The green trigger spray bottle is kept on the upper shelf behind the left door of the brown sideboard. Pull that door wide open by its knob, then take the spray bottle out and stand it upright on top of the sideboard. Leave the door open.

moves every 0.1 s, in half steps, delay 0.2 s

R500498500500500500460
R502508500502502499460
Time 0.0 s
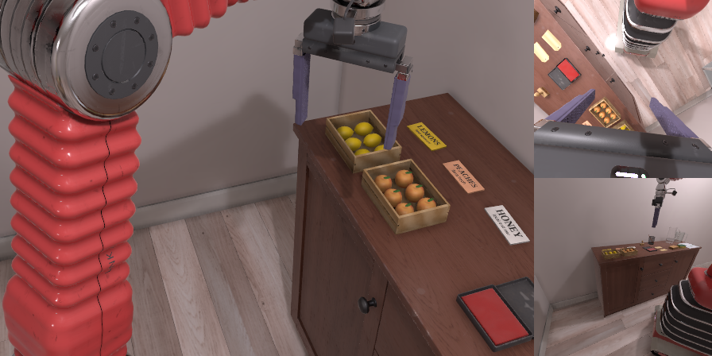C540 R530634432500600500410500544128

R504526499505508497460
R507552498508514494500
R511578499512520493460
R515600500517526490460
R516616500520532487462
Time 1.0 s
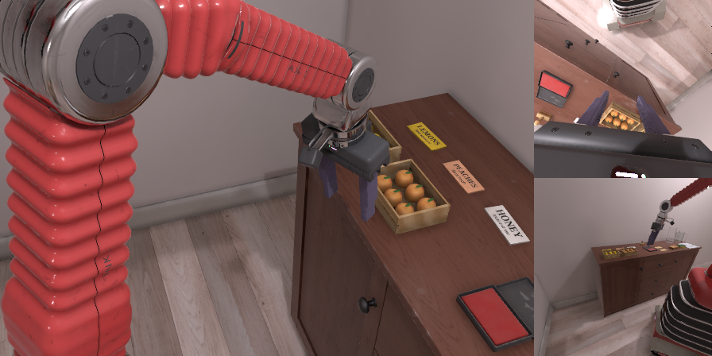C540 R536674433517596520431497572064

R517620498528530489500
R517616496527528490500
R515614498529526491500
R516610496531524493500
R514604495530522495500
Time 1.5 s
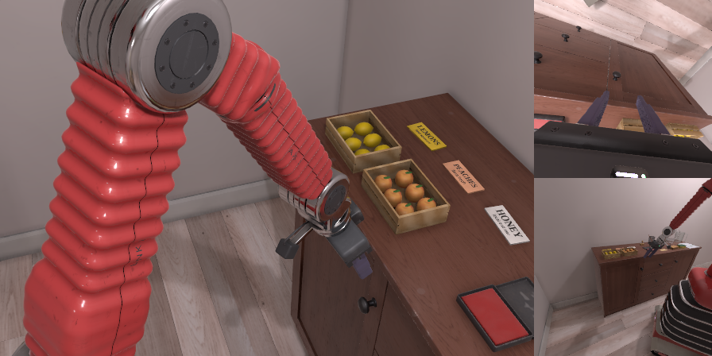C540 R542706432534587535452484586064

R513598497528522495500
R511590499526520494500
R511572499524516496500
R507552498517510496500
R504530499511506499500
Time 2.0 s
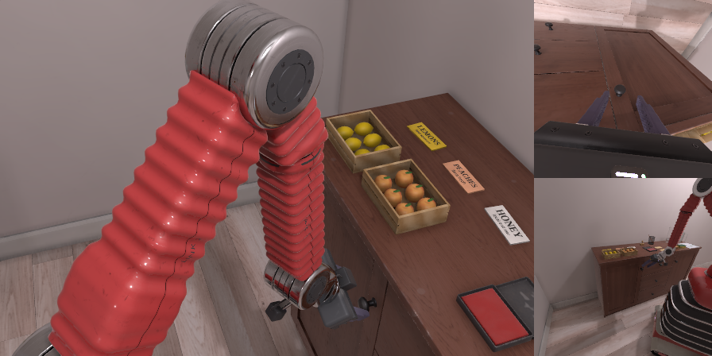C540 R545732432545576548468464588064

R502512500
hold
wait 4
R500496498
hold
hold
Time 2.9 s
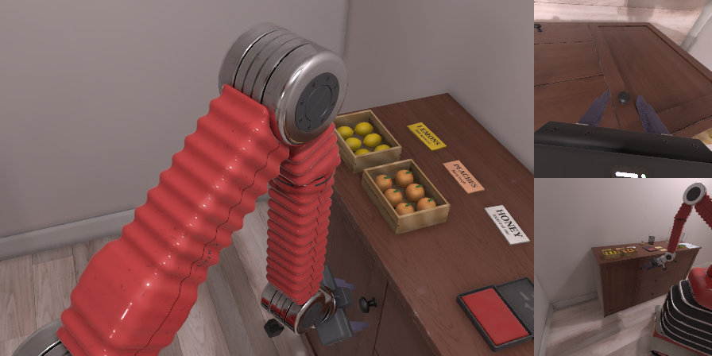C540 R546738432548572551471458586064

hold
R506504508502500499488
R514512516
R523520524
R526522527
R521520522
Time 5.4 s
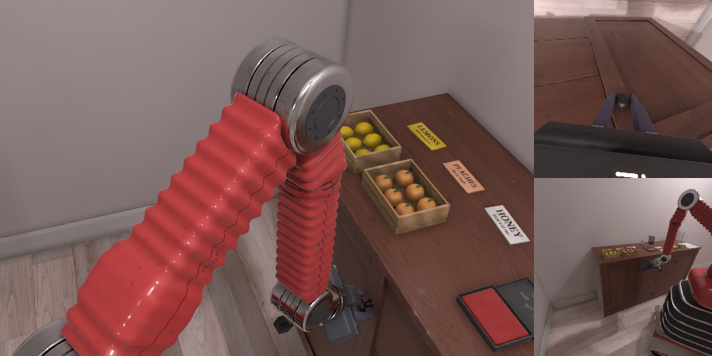C540 R550744437550571550474458587034

R395498490501526502500
R394498495501526502500
R399498501502524500500
R401498506502524500500
R402498510502524500500
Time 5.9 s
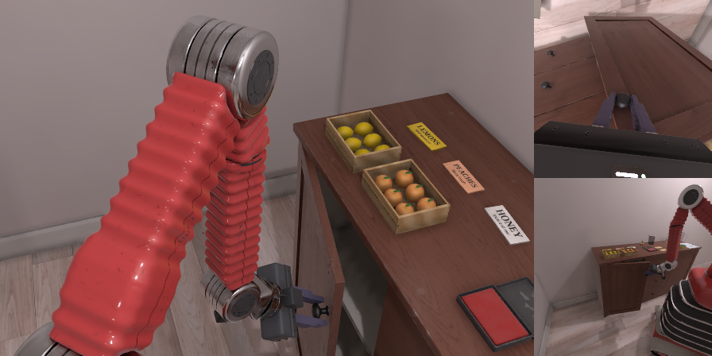C540 R529744433559571539492458590034

R400498518502524500500
R397498523501524502500
R395498531503524505500
R395498537504524507500
R396498543506524508500
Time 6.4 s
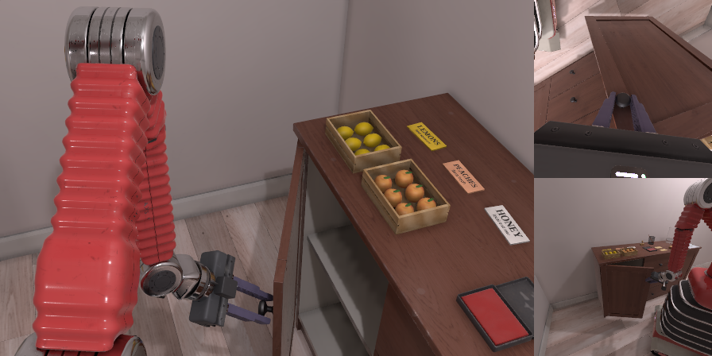C540 R500744436566572521517459589034

R396500550508522510500
R399500557509522513500
R402500561509522513500
R406500569512522511500
R411500574512522511500
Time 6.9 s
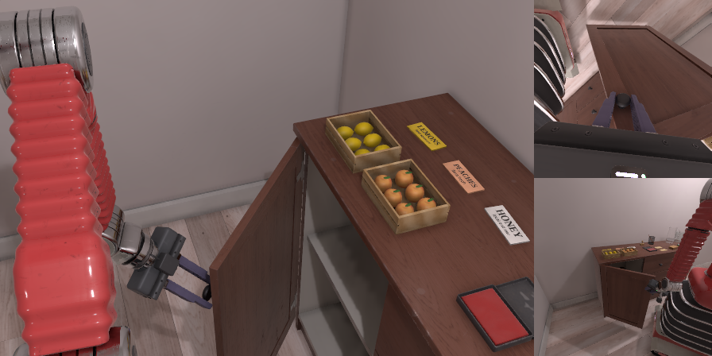C540 R472744446564576508540458582034

R416500579512522511500
R418500584513522512500
R423500590513522512500
R428500593514524510500
R436500597514524510500
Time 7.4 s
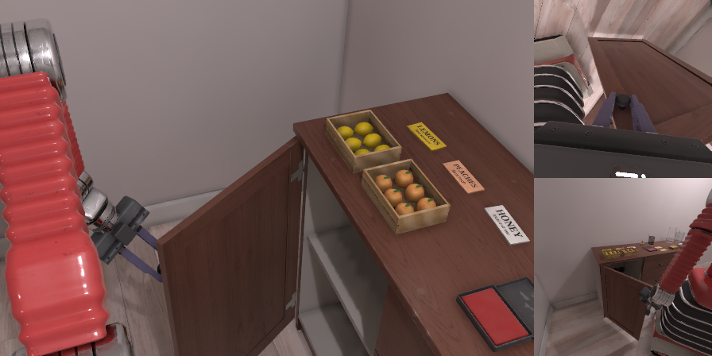C540 R448744463557582500560458568034

R441500600516522508500
R446500604516522508500
R454500606516522508500
R461500604517520506500
R470498600515520504500
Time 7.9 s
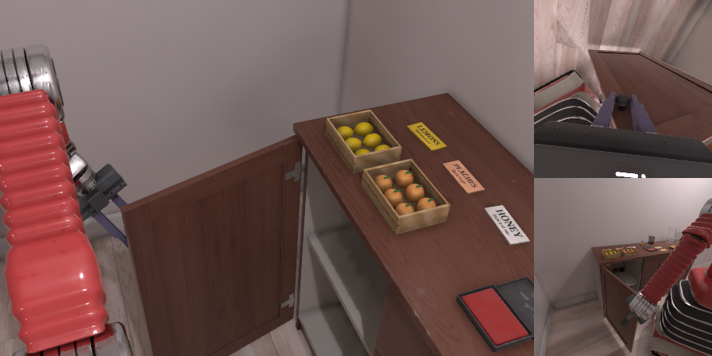C540 R431744484550587497575458551034

R478498592515518504500
R484498585515516504500
R491498576514514502500
R495498567510512501500
R499498551508508500500
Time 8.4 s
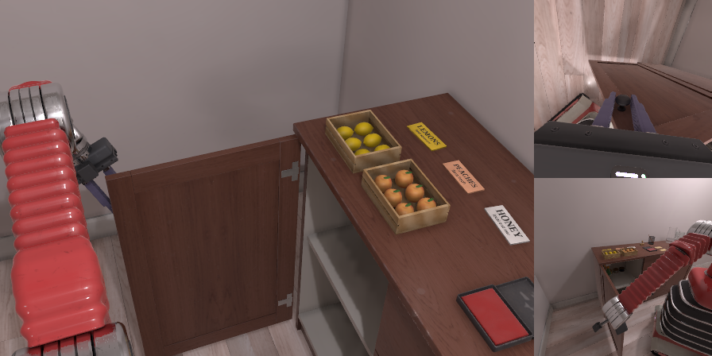C540 R419745511544590499586458529034

R503498538508506500500
R506498524
hold
hold
hold
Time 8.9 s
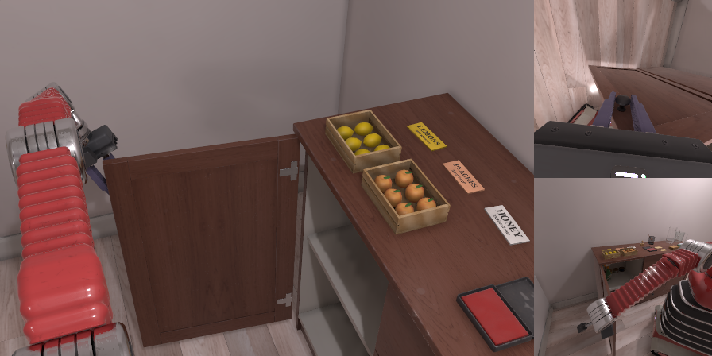C540 R417745522542591500589458520034

R500498500500500500500
hold
hold
hold
R500498498500500500522
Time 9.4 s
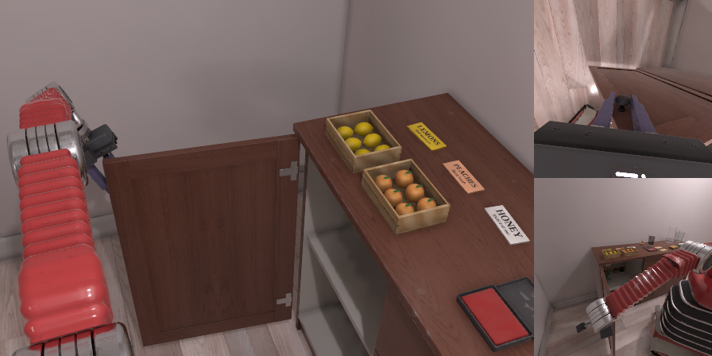C540 R417745522542591500589458520034

hold
hold
hold
hold
hold
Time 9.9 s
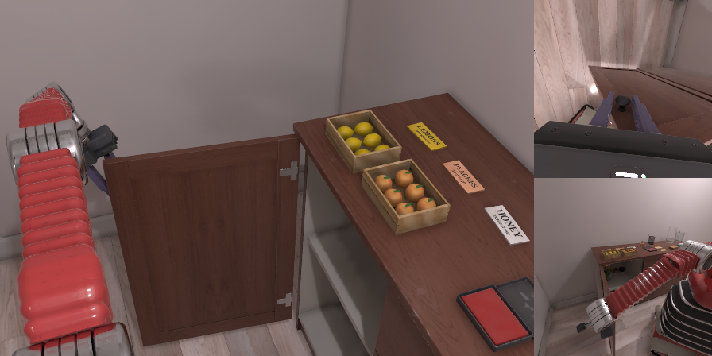C540 R417745522542591500589458520040

R500496500
R498484501503500497500
R495470503503498495500
R483446502505498495500
R473430501505498495500
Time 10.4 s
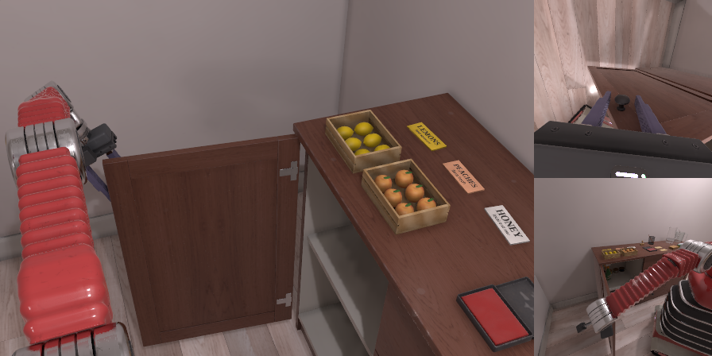C540 R417743522544590502588457519056

R460410502508496494500
R457406499506496493500
R459406500508498494500
R463416501506498493500
R471434501505498495500
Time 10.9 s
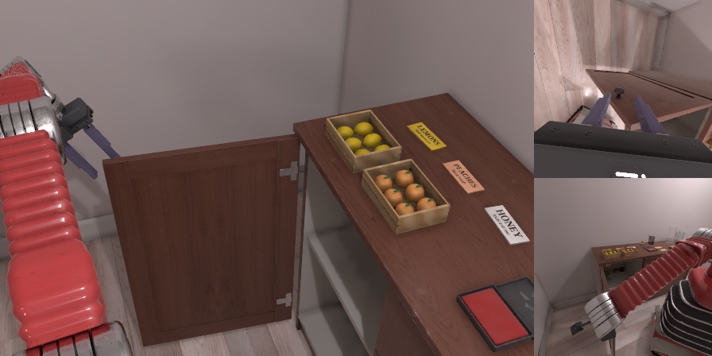C540 R409725523547588507586452519056

R479454501503498497500
R492476500
hold
hold
R508498484495498495500
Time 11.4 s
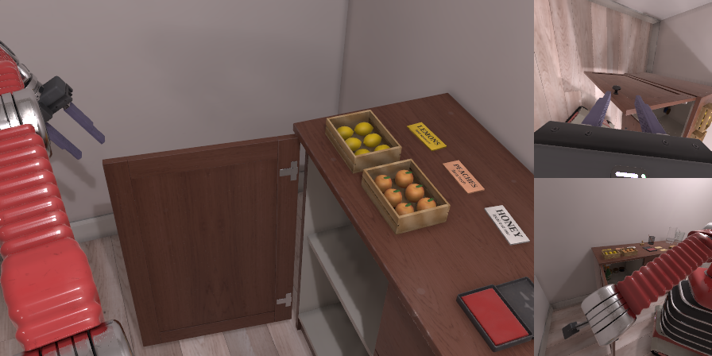C540 R403710523550586512584448519056

R519496466488494489500
R534494447480488480500
R548494434475482475500
R565496426471478468500
R580498423470474465500
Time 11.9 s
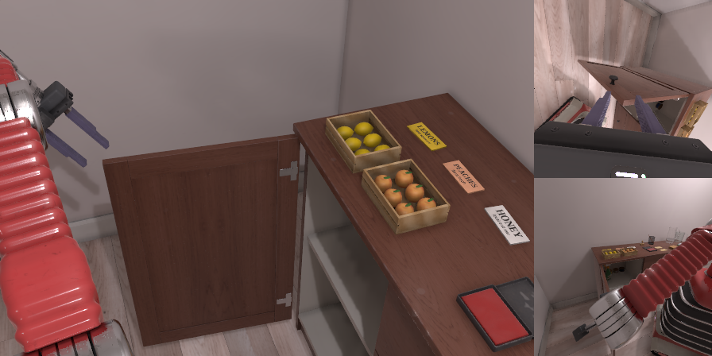C540 R407710517556582508578444527056

R595506429470470463500
R607510439472468464536
R617520454472466466500
R622524465474466466500
R626530477475468469500
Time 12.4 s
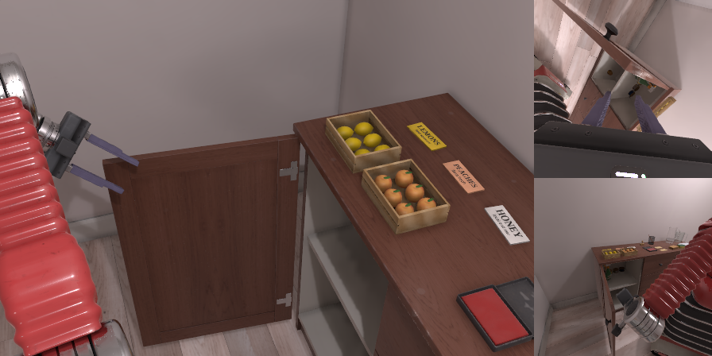C540 R431712497579561507545435561056

R625534487476468473500
R625538495477470478500
R622540498478472480500
R621544502478474480500
R620546506478474482500
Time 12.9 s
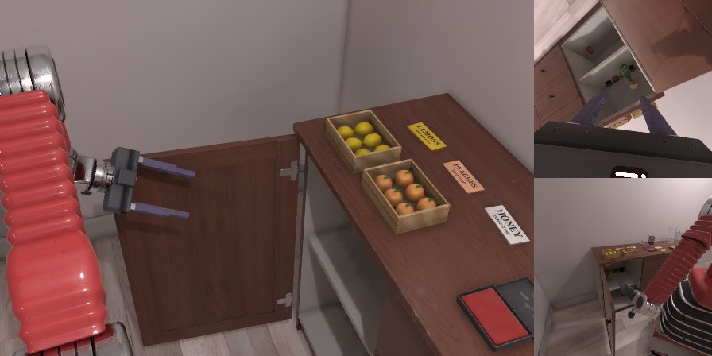C540 R464721493588543520508445583084

R621548511477474484500
R621548513477476486500
R618550514479476486500
R617552518481476487500
R617554520483476487500
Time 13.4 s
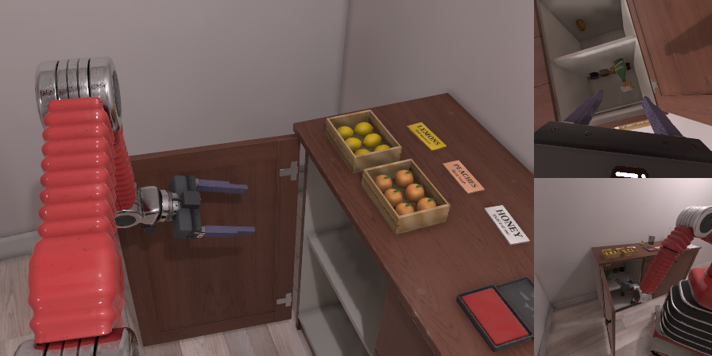C540 R496734496588535532481464591092

R616554522483476487500
R615552526482476489500
R615554528484476490500
R615554528486476490500
R612554529486476490500
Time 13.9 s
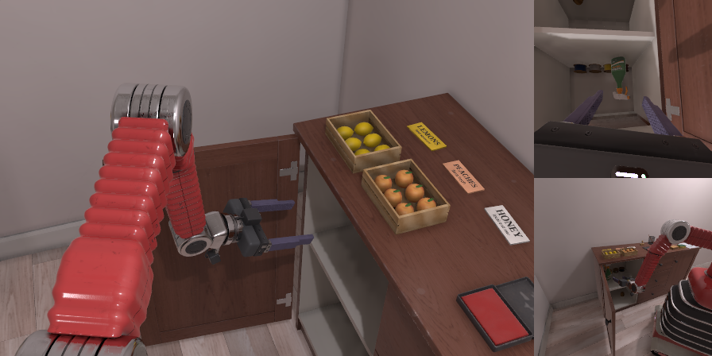C540 R526748501584532544459483590092

R602548528488476491500
R589544525490478491500
R570532518491482494500
R550522513495486497500
R527510509499492498500
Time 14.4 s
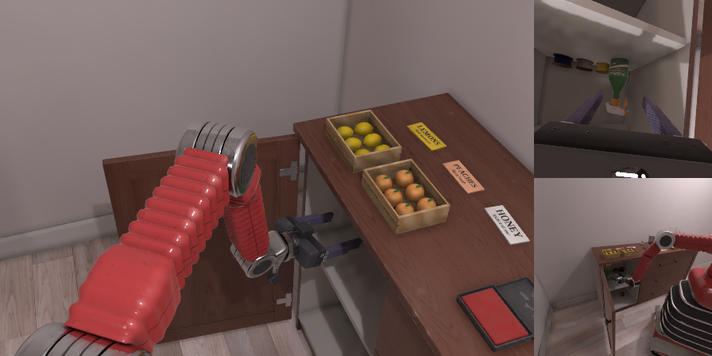C540 R552762508577531556441498581092

hold
R500496500500500500500
hold
R502496500500500500460
R511496505502496499460
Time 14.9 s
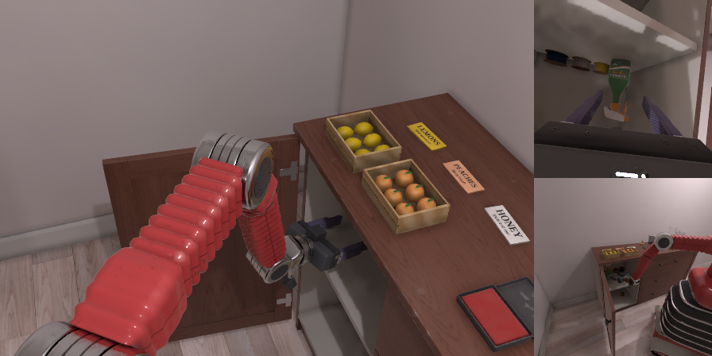C540 R557764510574530559438500578092

R522494510505492495460
R537492516508488492500
R550488521511484490500
R565486527514478487460
R571484531516474486464
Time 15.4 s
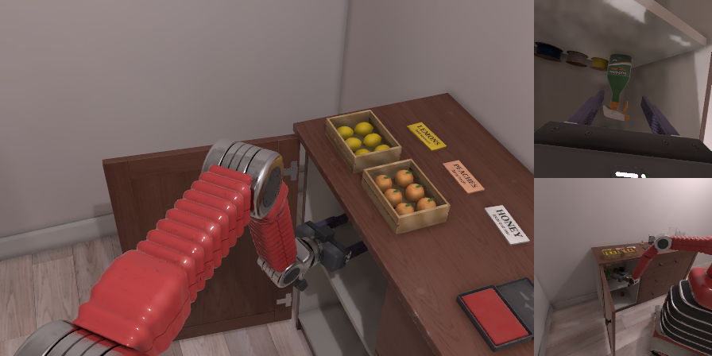C540 R563763512572525565433500574081

R565484527516476488500
R556486523513480489500
R543490517511484490500
R530492512508488494500
R515492506
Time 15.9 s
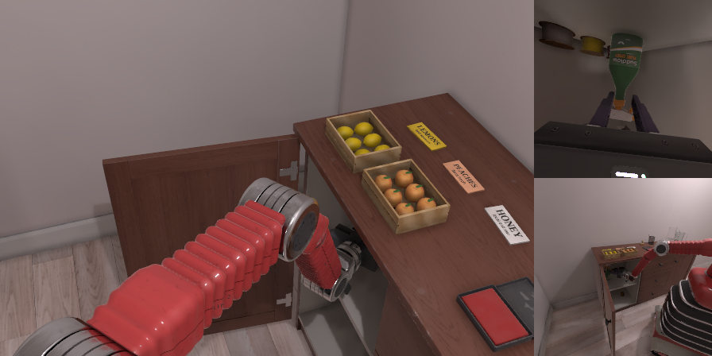C540 R579760519560509580420500560041

hold
hold
hold
R506496510500498498500
R513496520
R518498525
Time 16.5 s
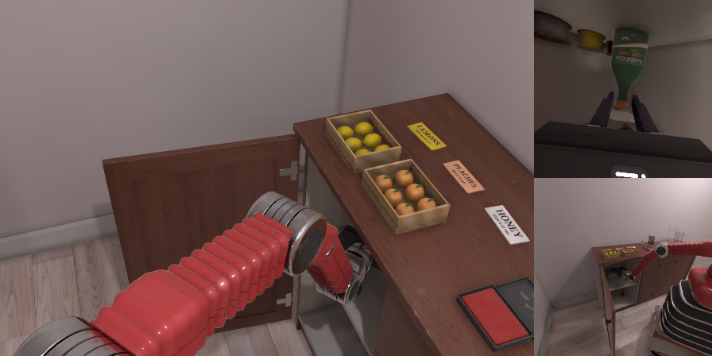C540 R582760521557506582418500557041

R520498528
R518500527
R516500525
R515500522
R513498520
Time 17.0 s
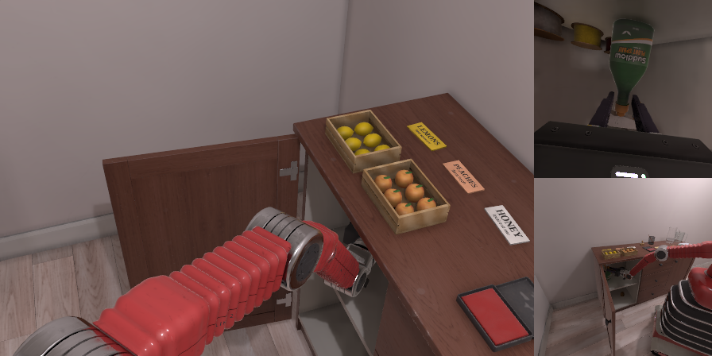C540 R587760527556505583417500556041

hold
R501496502
hold
R500496500500500500460
hold
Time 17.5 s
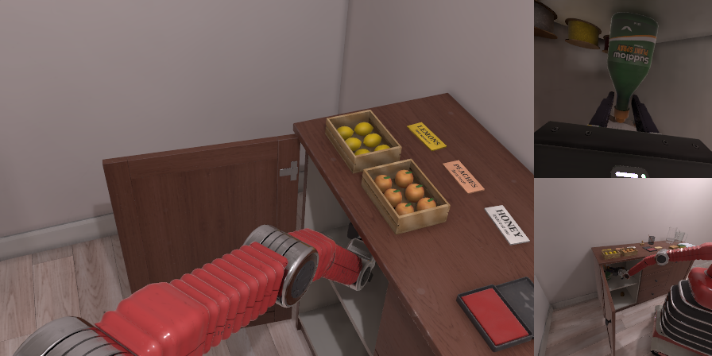C540 R589760531556505583417500556041

hold
hold
hold
hold
hold
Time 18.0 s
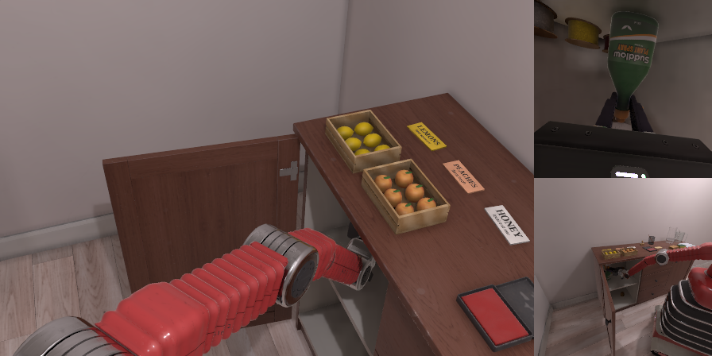C540 R589760531556505583417500556028

hold
R494482499
R485466494500502498500
R469456484502506499500
R453460473502512500500
R437462465502518500500
R421464455502522499500
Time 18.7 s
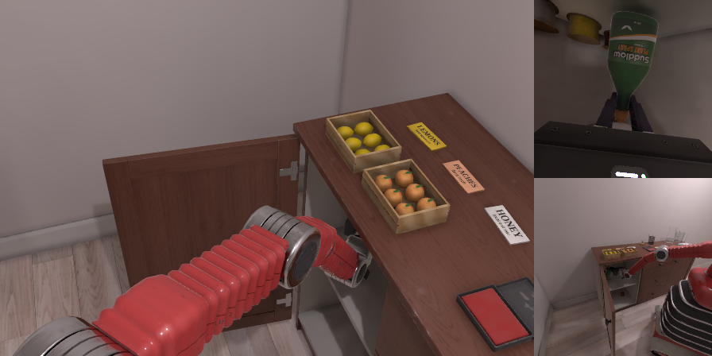C540 R586756529558505582418500558028

R410470448502524499500
R407472445502526499500
R407470445502528499500
R405472443502528499500
R405472443502526499500
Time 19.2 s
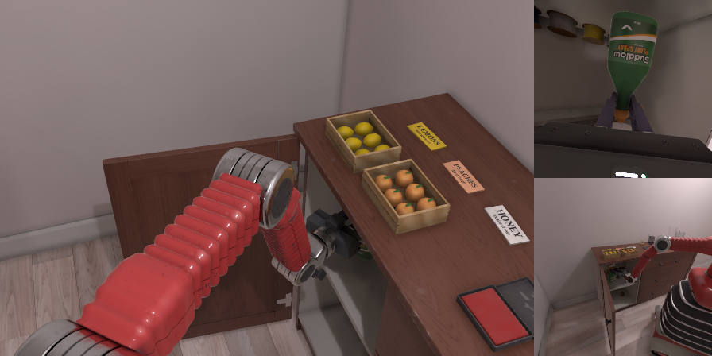C540 R565749517572506569430500572028

R405472443502526499500
R405470444502528499500
R405472444502528499500
R407474445502526499500
R413474446502524499500
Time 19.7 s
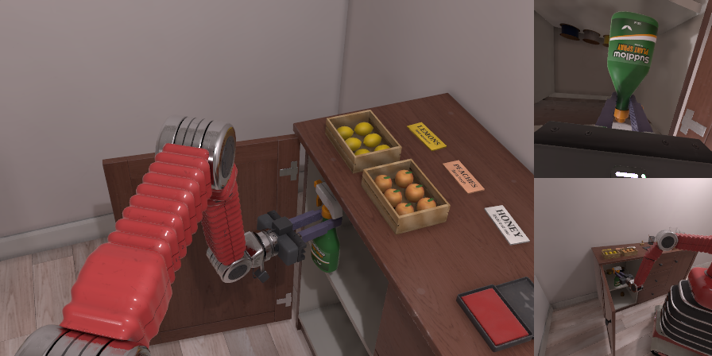C540 R540744502586506551449500586028

R427478454502520499500
R446482468502516499500
R468486481
R486490492
R497494497500502498500
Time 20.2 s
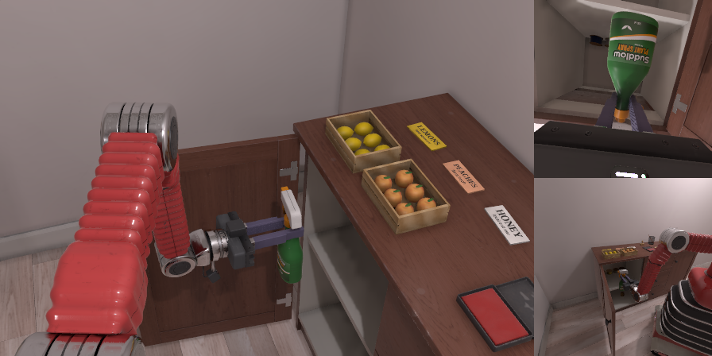C540 R520740490594506534466500594028

hold
hold
R502482490
R507466479
R513446464
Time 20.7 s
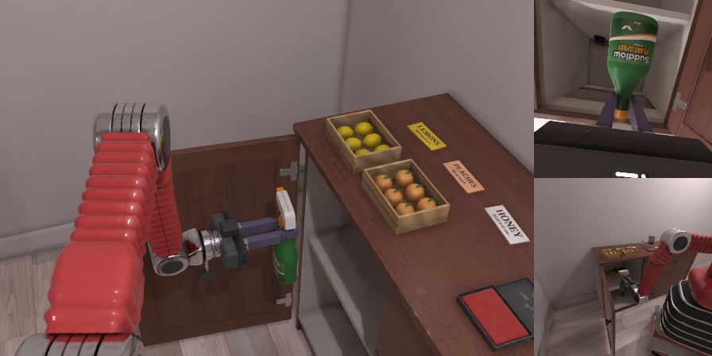C540 R518739489595505532468500595028

R517430451500504498500
R519412441
R521402433502504499500
R524398430502504500500
R525398428500506498500
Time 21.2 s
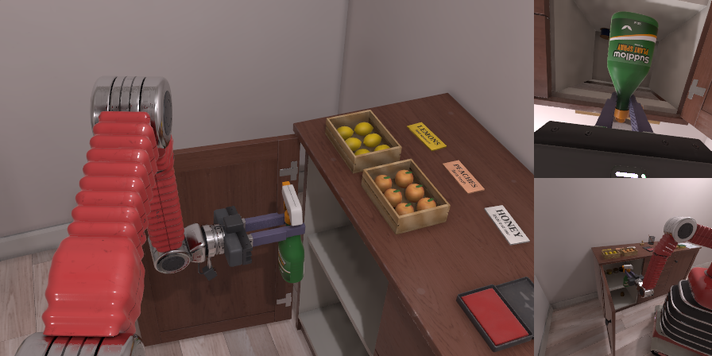C540 R521728481595505531469500595028

R525398428500506498500
R524400430
R524398430500504498500
R524398430500506498500
R524398430
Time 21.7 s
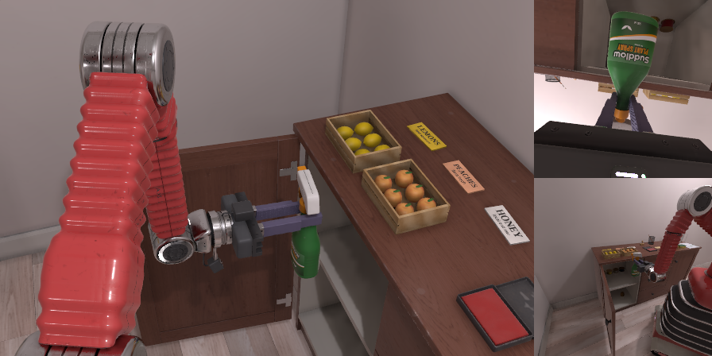C540 R528700460596506529471500596028

R525398428502504499500
R527400428502504499500
R534402430500506498500
R555414440500506498500
R577428450500508498500
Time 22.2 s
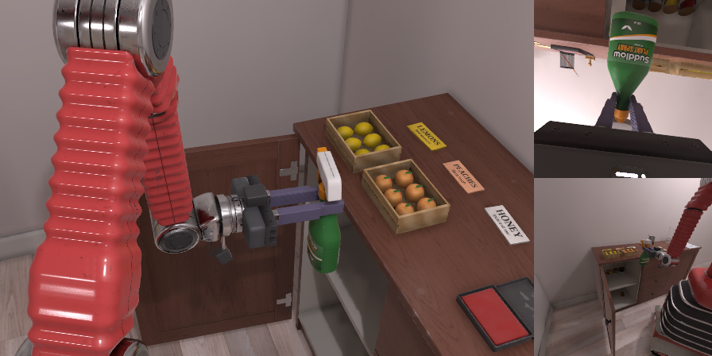C540 R534675442596506526474500597028

R598454465500508498500
R612476481500508498500
R619496496500508500500
R617506503500508500500
R604516506500506500500
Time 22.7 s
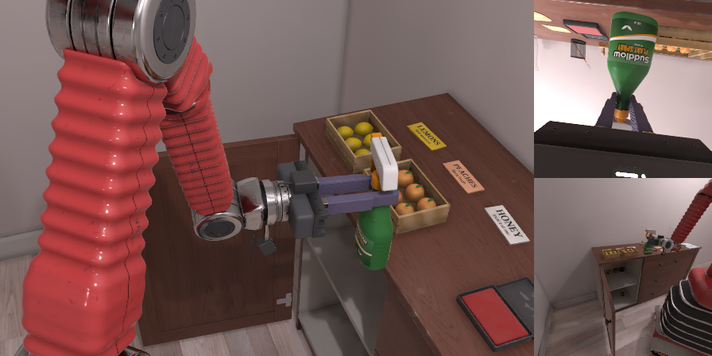C540 R556660430598505520480500598028

R586526510500504500500
R561526512
R539524510
R519514507
hold
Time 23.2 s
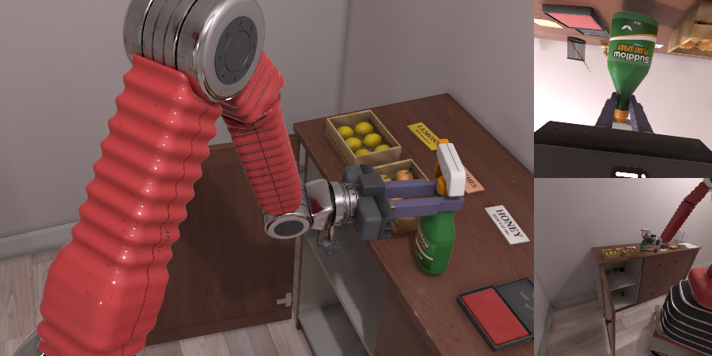C540 R581665432599504515485500599028

hold
hold
hold
R500502500
R500506500500500502500
R498508500
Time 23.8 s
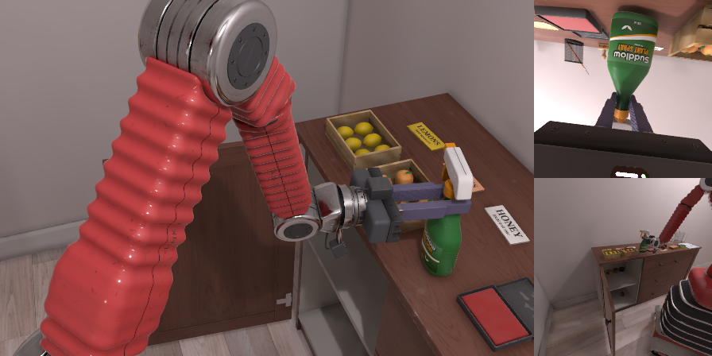C540 R583667433599505515485500599028

R499506498
R500508498
R500496500
hold
hold
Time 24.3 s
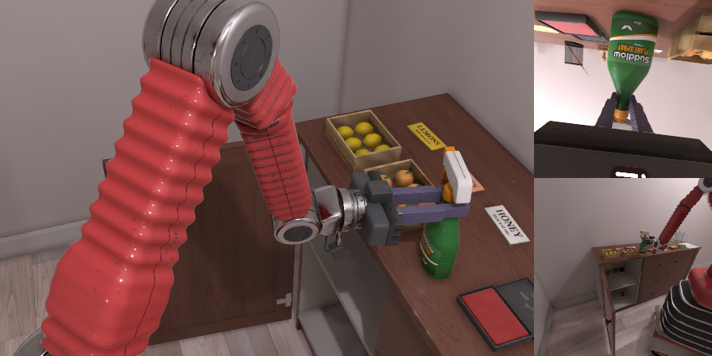C540 R583669433599505515485500599028

hold
hold
hold
R500498498500500500516
hold
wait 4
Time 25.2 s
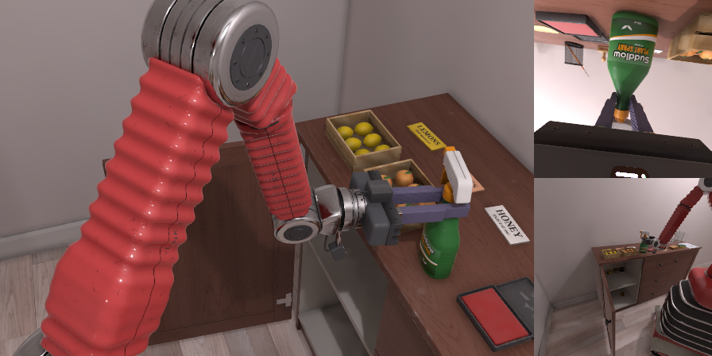C540 R583669433599506515485500599033

R498498500
R488496499
R472496495
R453494492
R437494490
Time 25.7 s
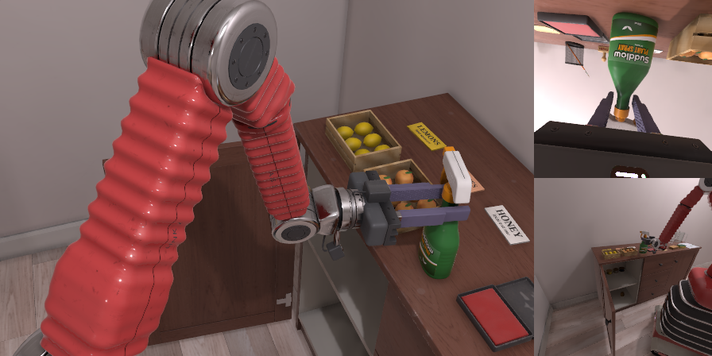C540 R582669433599506515485500599044

R421494488
R411492485
R415492486
R424492489
R442494491
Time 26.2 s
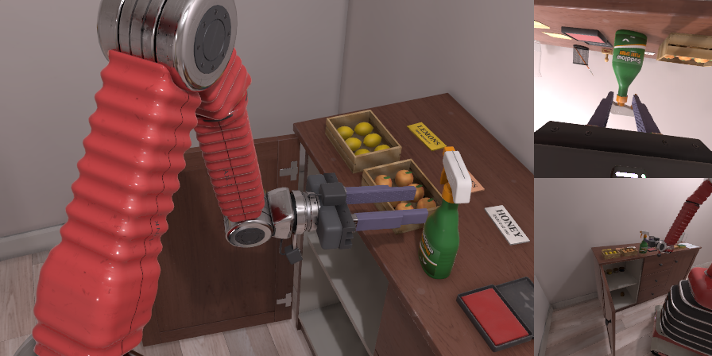C540 R562667429599506515485500599044

R460496494
R480498497
R492498498
hold
hold
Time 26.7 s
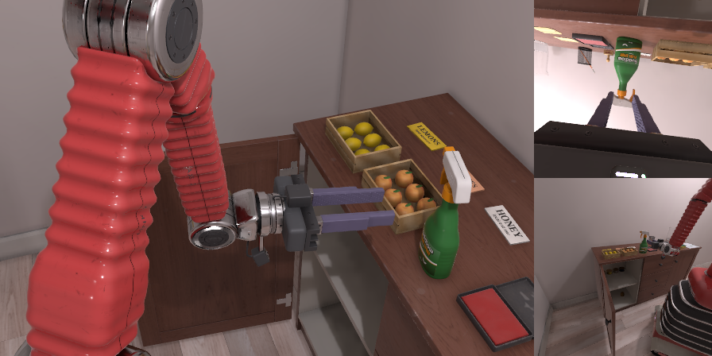C540 R551667428599506515485500599044

hold
hold
hold
hold
hold
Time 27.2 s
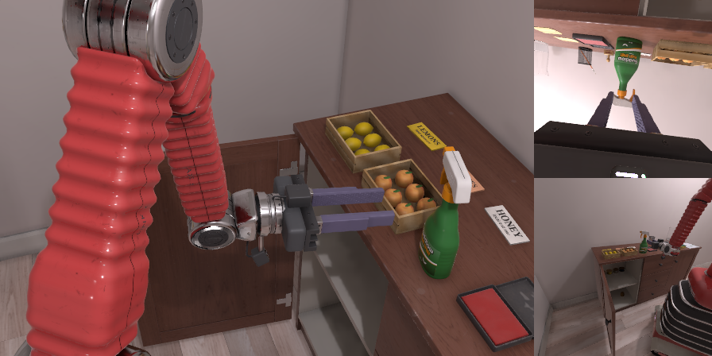C540 R551667428599506515485500599044

hold
hold
